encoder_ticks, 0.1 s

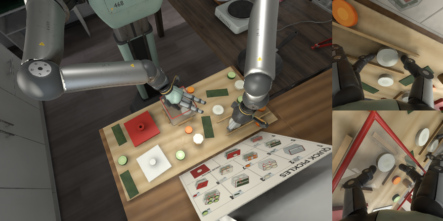R joints 89 20 -120 115 -40 -33 128, 464 31 50, 34 34 -88, 63 61 48, 53, tips 0 -36 145, 23 100 131, 0 34 146, -23 100 131. L joints 91 18 -124 63 -61 16 -114, 631 203 28, -3 2 -100, 31 -95 -2, 62, tips 0 40 145, 23 -100 132, 0 -39 147, -23 -100 132. Torso joints 807. Base. Camera 777 -138 761, -43 11 -90, 44 89 -10
3056,2274,687,3353,1597,1671,3510,53,0,-36,145,23,100,131,0,34,146,-23,100,131,3080,2255,634,2760,1355,2229,750,62,0,40,145,23,-100,132,0,-39,147,-23,-100,132,807,0,0,2048

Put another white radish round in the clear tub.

3061,2257,705,3355,1545,1670,3583,43,0,-31,145,23,102,129,0,29,146,-23,102,129,3078,2251,632,2756,1353,2231,749,63,0,41,145,23,-103,128,0,-40,147,-23,-103,128,806,0,0,2048
